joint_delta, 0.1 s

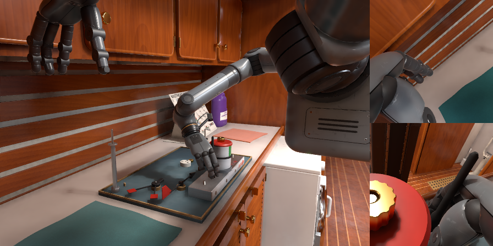R joints 78 58 -95 106 132 -70 -78, 382 -125 64, -26 -17 -95, -64 76 4, 22, tips 17 28 124, 25 66 124, 6 68 125, -13 41 60. L joints 60 139 -39 141 114 -53 35, 426 332 399, 1 0 -100, -100 0 -1, 96, tips 17 13 122, 29 -106 123, 6 -107 125, -18 -107 121. Torso joints 764. Base. Camera 47 630 390, 49 -85 -20, -87 -50 -1

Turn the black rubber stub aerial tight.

R526407491473446370364503t500499500i500501500m500501499r500500500 L502503499502502500499500 B500500500
